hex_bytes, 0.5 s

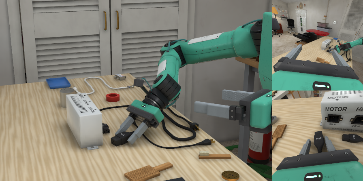R -33 521 1155, -62 58 -53, -65 0 76, 50. L 156 274 777, -80 7 59, 60 7 80, 110. Base. Camera 1400, 0 31 95, 100 0 0

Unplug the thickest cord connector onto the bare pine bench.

9048016E67F17F98083A6800800800800800800000800800800
